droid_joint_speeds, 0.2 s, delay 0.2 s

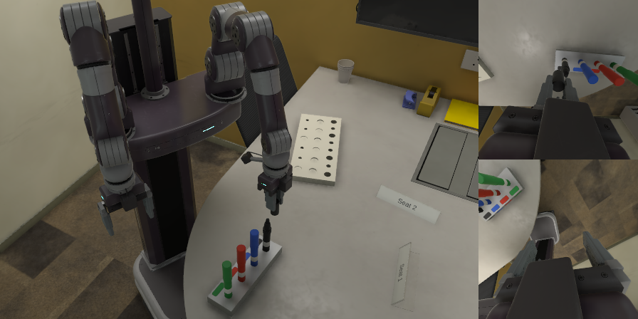R joints 15 4 29 118 0 30 -15, 342 -264 318, 0 0 -100, 0 -100 0, 94. L joints -11 19 45 89 -2 27 29, 418 125 224, 0 1 -100, 29 -96 -1, 23. Torso joints 811. Base. Camera 1148 -443 1184, -64 40 -65, 54 84 -1

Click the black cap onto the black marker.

[0.01, 0.00, 0.00, 0.00, 0.00, 0.00, -0.01, 0.00, -0.03, 0.03, 0.00, -0.01, 0.01, -0.02, 0.02, 1.00, 0.000, 0.000, 0.000, 0.00]
